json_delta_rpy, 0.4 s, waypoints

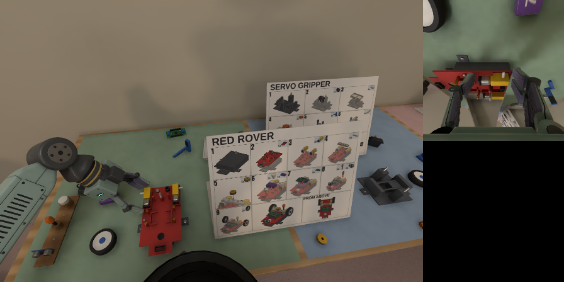R 541 164 60, 1 -50 -87, 100 1 0, 74. Base. Head -8 45. Camera 237 -11 573, 70 -10 -71, -14 -99 0

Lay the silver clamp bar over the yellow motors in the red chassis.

{"arm": {"position": {"x": 26.9, "y": -24.0, "z": 40.0}, "rotation": {"roll": 15.5, "pitch": -9.7, "yaw": -9.8}, "grip": 0.29}, "base": {"forward": -0.2, "left": -0.2, "turn_left": 0.0}, "head": {"pan": 0.4, "tilt": 0.0}}
